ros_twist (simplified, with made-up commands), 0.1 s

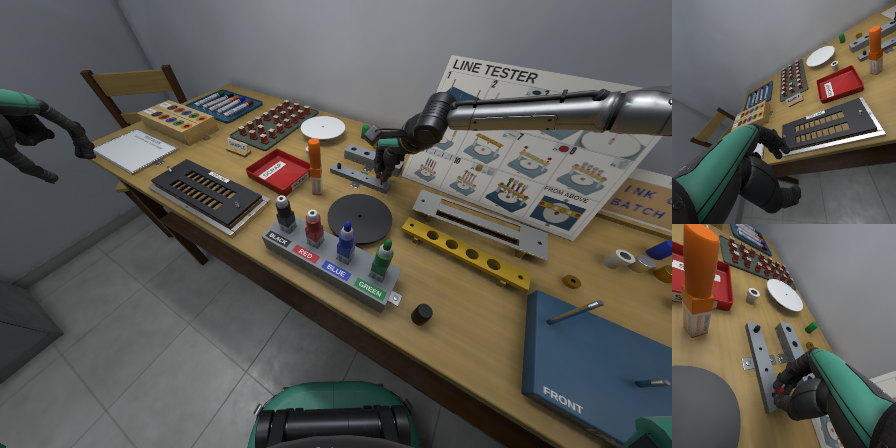R 633 -143 49, -1 0 -100, 98 22 -1, 2, tips 14 39 125, 24 56 126, 6 55 125, -10 40 61, -21 39 55. L 486 425 205, 0 -1 -100, -98 19 0, 47, tips 15 -15 124, 23 -77 125, 6 -78 125, -10 -40 66, -21 -39 59. Base. Camera 168 -3 428, 63 -2 -78, -3 -100 1

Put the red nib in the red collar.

right_twist: {linear: {x: -0.107, y: 0.087, z: 0.145}, angular: {x: 0.00, y: 0.00, z: 0.00}}
right_gripper: {position: 0.000}
right_thumb: {thumb_x: 0.000, thumb_y: 0.000, thumb_z: 0.000}
right_index: {index_x: 0.000, index_y: 0.000, index_z: 0.000}
right_middle: {middle_x: 0.000, middle_y: 0.000, middle_z: 0.000}
right_ring: {ring_x: 0.000, ring_y: 0.000, ring_z: 0.000}
right_little: {little_x: 0.000, little_y: 0.000, little_z: 0.000}
left_twist: {linear: {x: 0.000, y: 0.000, z: 0.000}, angular: {x: 0.00, y: 0.00, z: 0.00}}
left_gripper: {position: 0.047}
left_thumb: {thumb_x: 0.000, thumb_y: 0.000, thumb_z: 0.000}
left_index: {index_x: 0.000, index_y: 0.000, index_z: 0.000}
left_middle: {middle_x: 0.000, middle_y: 0.000, middle_z: 0.000}
left_ring: {ring_x: 0.000, ring_y: 0.000, ring_z: 0.000}
left_little: {little_x: 0.000, little_y: 0.000, little_z: 0.000}
cmd_vel: {linear: {x: 0.000, y: 0.000}, angular: {z: 0.00}}
